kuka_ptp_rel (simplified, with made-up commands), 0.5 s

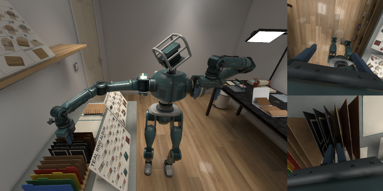R joints 104 67 -112 47 -80 88 -115, 460 -628 1026, -1 1 -100, -100 -7 1, 12. L joints 152 42 -111 111 139 -97 64, 313 163 1270, 0 0 -100, 0 -100 0, 110. Torso joints 441. Base. Camera 980 -188 1649, -87 -2 -50, -3 100 2

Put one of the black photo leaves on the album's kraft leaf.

R: PTP_REL {A1 -1.34, A2 -0.12, A3 0.06, A4 -0.25, A5 0.47, A6 -1.16, A7 -0.15}
